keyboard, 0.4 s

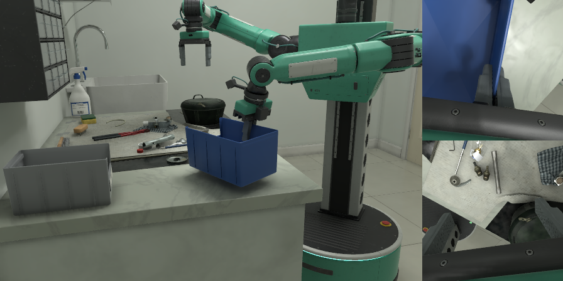R -65 100 1487, 0 100 0, -85 0 53, 110. L 102 297 1064, -15 97 20, 77 -1 64, 3. Camera 1128, -1 27 96, 100 2 0

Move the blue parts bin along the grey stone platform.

L> d21 s3 e17 j1 x3
